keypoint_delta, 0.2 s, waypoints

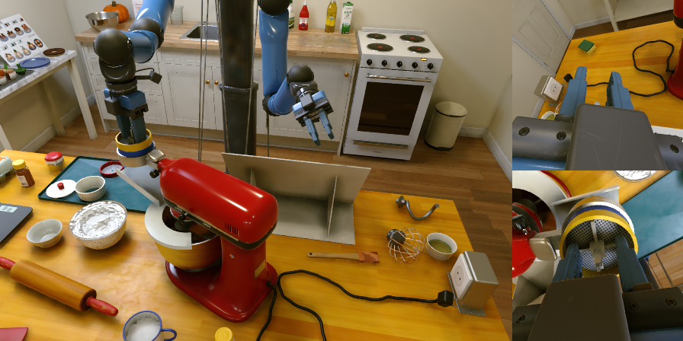R -308 471 778, 0 100 0, -82 0 57, 43. L 176 476 788, 20 34 -92, -84 54 2, 27. Base. Camera 837, 0 60 80, 100 -1 0

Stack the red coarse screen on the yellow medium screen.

R500489500 L500500500500500500500500500 B500500500
